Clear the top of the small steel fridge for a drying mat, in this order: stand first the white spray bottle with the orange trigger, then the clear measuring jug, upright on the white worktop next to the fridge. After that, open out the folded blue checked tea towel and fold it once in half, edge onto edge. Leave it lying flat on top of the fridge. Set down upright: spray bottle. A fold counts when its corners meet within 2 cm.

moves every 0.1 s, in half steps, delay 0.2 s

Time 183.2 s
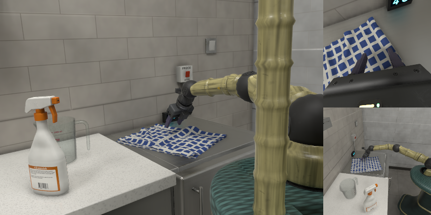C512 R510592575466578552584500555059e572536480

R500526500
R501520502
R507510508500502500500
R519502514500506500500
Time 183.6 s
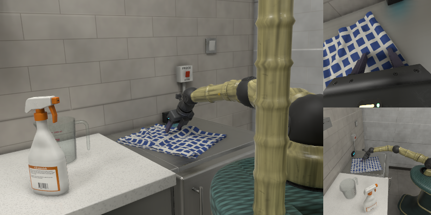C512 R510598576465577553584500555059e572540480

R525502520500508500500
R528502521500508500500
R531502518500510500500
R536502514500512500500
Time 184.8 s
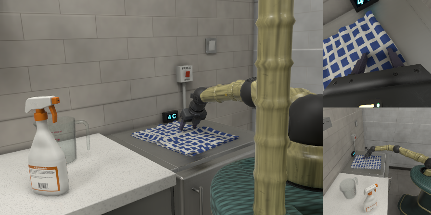C512 R530598584478577560594500534059e576540480

R519492503
R506482500500502500500
R502472495
R504466490500502500505
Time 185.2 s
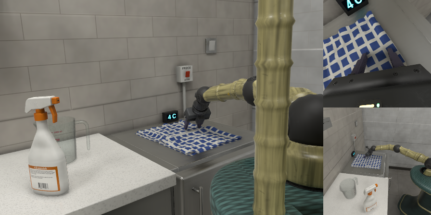C512 R534597585481577561595500530059e578538480

R509458479497500499500
R511452469496500500504
R514450466496500500500
R514452466496500500500
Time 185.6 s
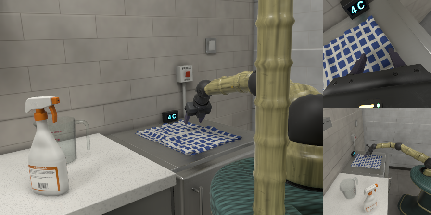C512 R536588581482578560596500529068e584530479

R510462472496500500500
R507472480
R504486490
R501494497499500498503
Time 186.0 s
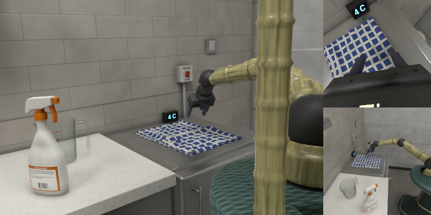C512 R538580575482580558596500529068e591521476

hold
hold
hold
hold
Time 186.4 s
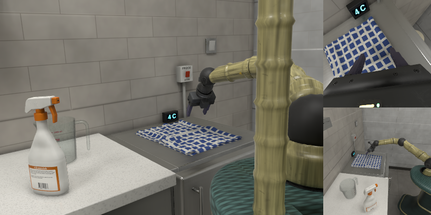C512 R538579574483580558596500529071e591520476

R509514496498500501490
R518528491496500500475
R525542488494500496500
R527548487494500496490
R527548487494500496500
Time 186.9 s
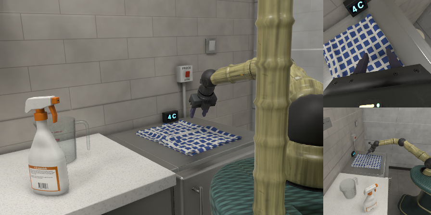C512 R541583573483581556596500529046e593522476

R522544491
R510536494497498499500
R505530496499500498500
R502524499
